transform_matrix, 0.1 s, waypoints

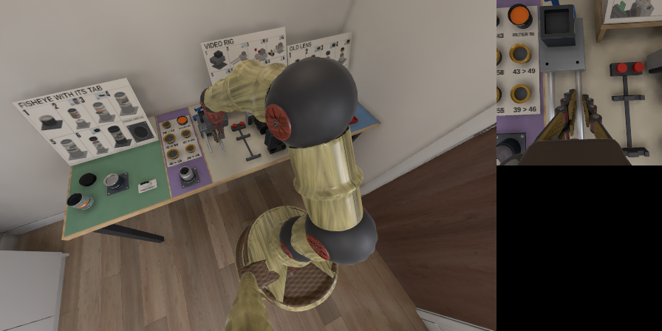R 581 133 66, 25 2 -97, 5 -100 0, 14. Base. Camera 38 171 713, 46 -16 -87, -33 -94 0
matrix: 0.967 0.046 0.251 0.581 0.044 -0.999 0.016 0.133 0.252 -0.004 -0.968 0.066; gripper: 0.014
base: 0.000 0.000 0.000

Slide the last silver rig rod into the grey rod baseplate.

matrix: 0.965 0.055 0.258 0.598 0.054 -0.998 0.012 0.133 0.258 0.003 -0.966 0.066; gripper: 0.000
